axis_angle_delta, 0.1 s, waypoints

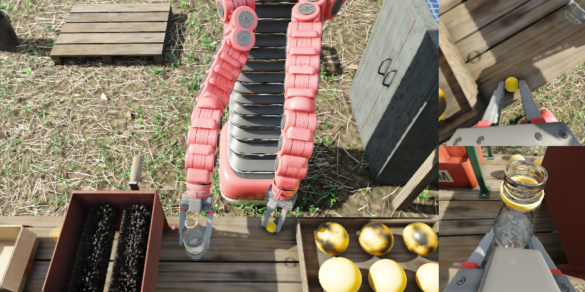R 820 -271 86, 72 -9 -69, -13 -99 0, 60. L 740 -43 19, 31 -15 -94, -42 -91 0, 30. Camera 1175 -175 1008, -60 -3 -80, -1 100 -2

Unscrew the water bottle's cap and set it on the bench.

right position: -0.1 -0.1 -0.1; rotation: 0.03 -0.90 -0.42 0.4; gripper: 5.5
left position: 0.0 0.0 -0.1; gripper: 0.1
